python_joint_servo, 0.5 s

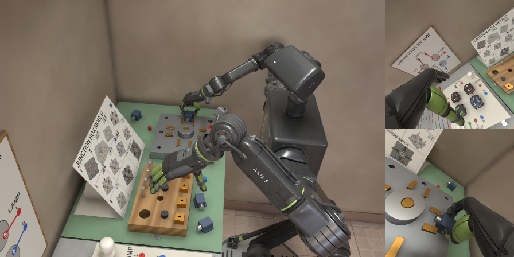R joints 65 96 -88 123 -142 41 -117, 404 -424 77, 11 -2 -99, 98 -15 11, 28, tips 16 24 124, 23 67 126, 7 67 125, -10 43 56, -22 42 51. L joints 12 114 30 102 112 -89 24, 351 388 471, 0 0 -100, -100 0 0, 96, tips 15 12 123, 21 -106 124, 4 -106 125, -13 -107 122, -28 -104 102. Torso joints 422. Base. Camera 278 1019 1173, 6 -77 -63, -99 -10 3
right.servo_j([1.132, 1.669, -1.534, 2.154, -2.483, 0.719, -2.034])
right.gripper.move(0.028)
right.move_thumb(0.016, 0.024, 0.124)
right.move_index(0.023, 0.067, 0.126)
right.move_middle(0.007, 0.067, 0.125)
right.move_ring(-0.010, 0.043, 0.056)
right.move_little(-0.022, 0.042, 0.051)
left.servo_j([0.215, 1.993, 0.532, 1.788, 1.958, -1.550, 0.413])
left.gripper.move(0.096)
left.move_thumb(0.015, 0.012, 0.123)
left.move_index(0.021, -0.106, 0.124)
left.move_middle(0.004, -0.106, 0.125)
left.move_ring(-0.013, -0.107, 0.122)
left.move_little(-0.028, -0.104, 0.102)
torso.move(0.422)
base.move(0.000, 0.000, 0.000)

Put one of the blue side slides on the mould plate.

right.servo_j([1.115, 1.660, -1.510, 2.118, -2.360, 0.626, -2.239])
right.gripper.move(0.014)
right.move_thumb(0.020, 0.056, 0.112)
right.move_index(0.022, 0.050, 0.120)
right.move_middle(0.005, 0.052, 0.119)
right.move_little(-0.021, 0.041, 0.052)
left.servo_j([0.214, 1.993, 0.532, 1.788, 1.958, -1.550, 0.412])
